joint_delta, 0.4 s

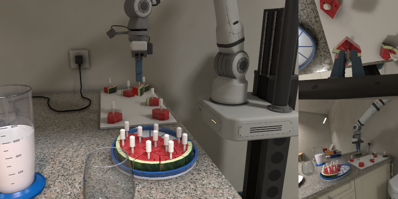R joints -21 10 113 0 56 27, 468 159 148, 1 0 -100, -9 -100 0, 11. Torso joints 466. Camera 581 1024 323, -16 -95 -28, -99 17 -1

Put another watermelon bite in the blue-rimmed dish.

R367525468504507507497
